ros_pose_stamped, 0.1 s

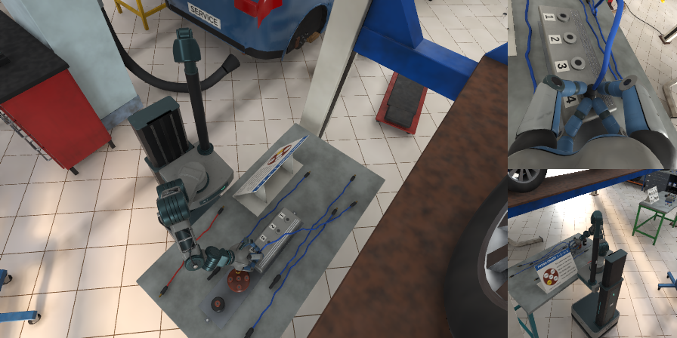R 548 -8 84, 32 68 -66, 72 -63 -30, 18, tips 0 -26 155, 24 0 155, 0 12 149, -13 0 150. Base. Camera 736 -269 1363, -36 37 -86, 67 74 4
pose: {position: {x: 0.5476, y: -0.0078, z: 0.0844}, orientation: {x: -0.853, y: -0.320, z: -0.296, w: 0.288}}
gripper: {position: 0.0182}
thumb: {thumb_x: 0.0000, thumb_y: -0.0256, thumb_z: 0.1551}
index: {index_x: 0.0242, index_y: 0.0000, index_z: 0.1551}
middle: {middle_x: 0.0000, middle_y: 0.0117, middle_z: 0.1494}
ring: {ring_x: -0.0126, ring_y: 0.0000, ring_z: 0.1497}
base: {forward: 0.0000, left: 0.0000, turn_left: 0.000}

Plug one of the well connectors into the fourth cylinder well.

pose: {position: {x: 0.5466, y: -0.0101, z: 0.0853}, orientation: {x: -0.853, y: -0.319, z: -0.296, w: 0.287}}
gripper: {position: 0.0207}
thumb: {thumb_x: 0.0000, thumb_y: -0.0263, thumb_z: 0.1549}
index: {index_x: 0.0253, index_y: 0.0000, index_z: 0.1550}
middle: {middle_x: 0.0000, middle_y: 0.0126, middle_z: 0.1491}
ring: {ring_x: -0.0134, ring_y: 0.0000, ring_z: 0.1494}
base: {forward: 0.0001, left: 0.0000, turn_left: 0.000}
